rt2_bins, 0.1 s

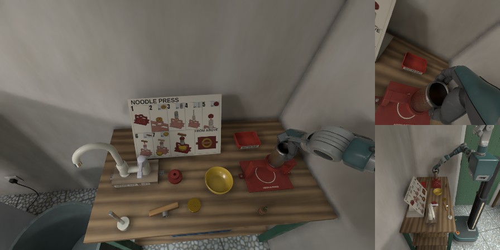R 453 -397 1002, 0 1 -100, 96 -28 -1, 46, tips 10 16 124, 26 78 125, 6 76 125, -10 43 56, -22 42 51. Base. Camera 130 -11 1542, 66 -5 -75, -7 -100 0

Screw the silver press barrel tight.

0 128 128 128 128 128 122 175 128 128 128 128 128 128 127 127 128 128 128 128 128 128 128 128 128 128
